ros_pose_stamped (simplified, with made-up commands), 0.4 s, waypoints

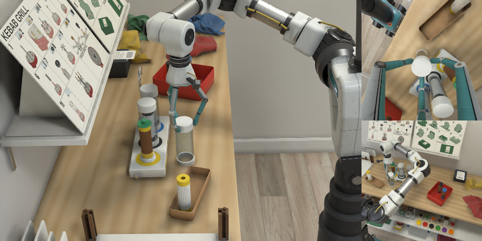R 517 -31 145, 0 0 -100, 99 12 0, 52, tips 0 -33 199, 28 16 199, -27 16 199. Base. Camera 401 1331 1042, 8 -84 -54, -100 -6 -5
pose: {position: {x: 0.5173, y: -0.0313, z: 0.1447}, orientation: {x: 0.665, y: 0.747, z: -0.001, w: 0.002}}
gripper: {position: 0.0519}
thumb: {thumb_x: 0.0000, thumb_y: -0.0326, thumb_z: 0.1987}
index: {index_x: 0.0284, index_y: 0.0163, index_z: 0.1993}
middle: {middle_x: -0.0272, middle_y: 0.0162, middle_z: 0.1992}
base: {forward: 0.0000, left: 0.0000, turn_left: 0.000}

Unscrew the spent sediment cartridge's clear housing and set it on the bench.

pose: {position: {x: 0.5177, y: -0.0312, z: 0.1444}, orientation: {x: 0.665, y: 0.747, z: -0.001, w: 0.002}}
gripper: {position: 0.0603}
thumb: {thumb_x: 0.0000, thumb_y: -0.0366, thumb_z: 0.1988}
index: {index_x: 0.0322, index_y: 0.0184, index_z: 0.1997}
middle: {middle_x: -0.0310, middle_y: 0.0182, middle_z: 0.1995}
